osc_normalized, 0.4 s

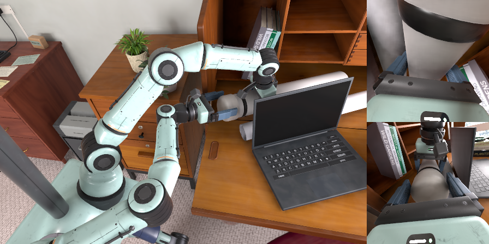R 243 486 144, 77 62 -15, 63 -78 -1, 90. L 355 576 93, 1 29 -96, -59 78 23, 88. Camera 365 -129 726, -31 62 -73, 94 32 -12

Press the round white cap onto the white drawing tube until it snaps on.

[0.074, 0.031, -0.008, 0.000, 0.000, 0.000, -0.70, 0.000, 0.000, 0.000, 0.000, 0.000, 0.000, -0.66]
